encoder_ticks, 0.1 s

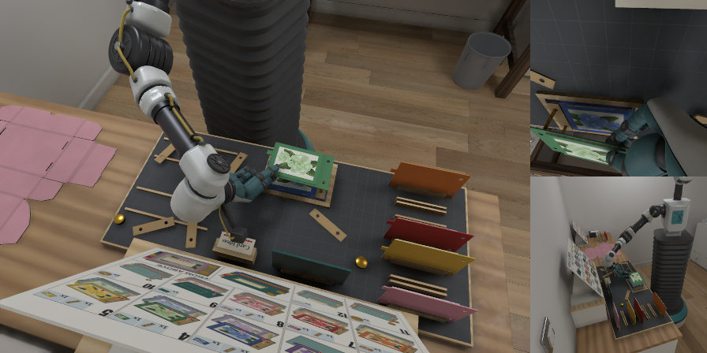R joints 9 50 66 101 -96 91, 373 -400 83, 24 97 -1, -19 4 -98, 1, tips 15 37 125, 24 51 126, 6 54 125, -10 43 56, -22 41 51. Torso joints 428. Base. Camera 621 -739 725, -34 41 -85, 80 60 -3
2151,2618,2798,3202,955,3083,1,15,37,125,24,51,126,6,54,125,-10,43,56,-22,41,51,428,0,0,2048

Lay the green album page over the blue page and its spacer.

2150,2617,2798,3201,957,3082,0,17,47,121,23,50,125,6,51,124,-11,42,56,-21,41,51,428,0,0,2048
